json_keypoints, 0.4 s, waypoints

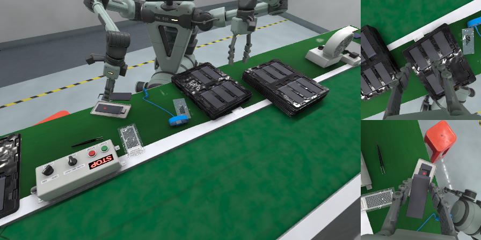R 674 -68 112, 11 -35 -93, -96 -27 -1, 47. L 399 418 200, 19 11 -98, 53 -85 0, 53. Camera 1167 370 631, -63 -16 -76, -28 96 2
{"right": {"points": [661.3, -26.2, 224.2, 706.6, -58.6, 112.8, 642.3, -77.0, 112.0]}, "left": {"points": [377.1, 405.2, 317.5, 418.8, 387.4, 200.5, 380.1, 449.5, 200.1]}}

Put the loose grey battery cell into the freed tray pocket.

{"right": {"points": [577.2, 65.2, 220.5, 604.2, 20.9, 108.5, 546.5, 23.3, 108.5]}, "left": {"points": [339.3, 405.5, 273.5, 383.5, 406.5, 158.2, 344.8, 449.6, 158.3]}}
